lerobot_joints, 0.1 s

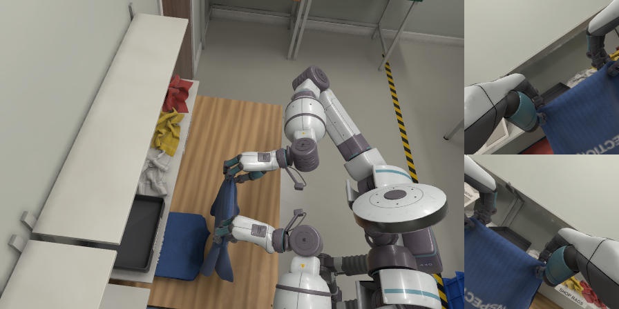R joints 152 53 -80 135 55 -86 79, 647 -98 1207, 54 5 -84, 84 8 54, 1, tips 26 51 151, 30 74 154, 6 70 153. L joints 138 51 -64 136 52 -93 72, 648 109 1206, 53 -4 -85, -84 7 -53, 1, tips 21 -50 151, 30 -72 154, 5 -72 154. Torso joints 291. Base. Camera 650 519 2194, 1 -59 -81, -99 -11 7
{"right_j1.pos": 151.7, "right_j2.pos": 52.5, "right_j3.pos": -80.2, "right_j4.pos": 135.5, "right_j5.pos": 54.6, "right_j6.pos": -85.5, "right_j7.pos": 78.5, "right_grip.pos": 1, "right_thumb_x.pos": 26.0, "right_thumb_y.pos": 50.7, "right_thumb_z.pos": 151.3, "right_index_x.pos": 29.9, "right_index_y.pos": 74.2, "right_index_z.pos": 154.4, "right_middle_x.pos": 5.8, "right_middle_y.pos": 70.5, "right_middle_z.pos": 153.2, "left_j1.pos": 137.7, "left_j2.pos": 51.0, "left_j3.pos": -64.5, "left_j4.pos": 135.6, "left_j5.pos": 52.2, "left_j6.pos": -93.4, "left_j7.pos": 72.3, "left_grip.pos": 1, "left_thumb_x.pos": 20.5, "left_thumb_y.pos": -50.4, "left_thumb_z.pos": 151.2, "left_index_x.pos": 30.2, "left_index_y.pos": -71.9, "left_index_z.pos": 154.1, "left_middle_x.pos": 5.4, "left_middle_y.pos": -71.8, "left_middle_z.pos": 153.9, "t1.pos": 290.6, "forward.pos": 0.0, "left.pos": 0.0, "turn_left.pos": 0.0}

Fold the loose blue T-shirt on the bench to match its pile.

{"right_j1.pos": 151.7, "right_j2.pos": 52.6, "right_j3.pos": -80.1, "right_j4.pos": 135.5, "right_j5.pos": 54.6, "right_j6.pos": -85.5, "right_j7.pos": 78.5, "right_grip.pos": 0, "right_thumb_x.pos": 23.9, "right_thumb_y.pos": 68.5, "right_thumb_z.pos": 144.1, "right_index_x.pos": 29.3, "right_index_y.pos": 58.8, "right_index_z.pos": 148.7, "right_middle_x.pos": 6.2, "right_middle_y.pos": 66.1, "right_middle_z.pos": 151.3, "left_j1.pos": 137.7, "left_j2.pos": 51.0, "left_j3.pos": -64.5, "left_j4.pos": 135.6, "left_j5.pos": 52.2, "left_j6.pos": -93.4, "left_j7.pos": 72.3, "left_grip.pos": 0, "left_thumb_x.pos": 24.0, "left_thumb_y.pos": -68.4, "left_thumb_z.pos": 144.2, "left_index_x.pos": 29.4, "left_index_y.pos": -57.0, "left_index_z.pos": 148.2, "left_middle_x.pos": 5.9, "left_middle_y.pos": -65.4, "left_middle_z.pos": 150.4, "t1.pos": 290.7, "forward.pos": -0.1, "left.pos": 0.1, "turn_left.pos": 0.0}
